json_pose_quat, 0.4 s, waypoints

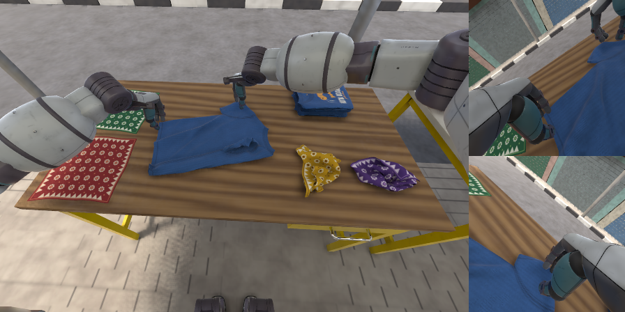R 854 -26 867, -2 -1 -100, 98 22 -2, 30, tips 21 33 153, 30 83 155, 6 84 155. L 729 307 869, 0 0 -100, -100 6 0, 28, tips 21 -34 153, 30 -82 155, 6 -83 154. Base. Head 0 56. Camera 198 0 1406, 56 0 -83, 0 -100 0
{"right": {"position": [0.854, -0.026, 0.867], "rotation": [0.004, -0.625, -0.781, 0.007], "gripper": 0.030, "thumb": [0.021, 0.033, 0.153], "index": [0.030, 0.083, 0.155], "middle": [0.006, 0.084, 0.155]}, "left": {"position": [0.729, 0.307, 0.869], "rotation": [0.001, -0.684, 0.729, -0.001], "gripper": 0.028, "thumb": [0.021, -0.034, 0.153], "index": [0.030, -0.082, 0.155], "middle": [0.006, -0.083, 0.154]}, "base": [0.000, 0.000, 0.000], "head": [-0.001, 0.977]}

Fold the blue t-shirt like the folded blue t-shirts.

{"right": {"position": [0.889, -0.022, 0.858], "rotation": [0.000, -0.639, -0.770, 0.004], "thumb": [0.021, 0.034, 0.153]}, "left": {"position": [0.761, 0.307, 0.862], "rotation": [0.006, -0.770, 0.638, 0.000]}}
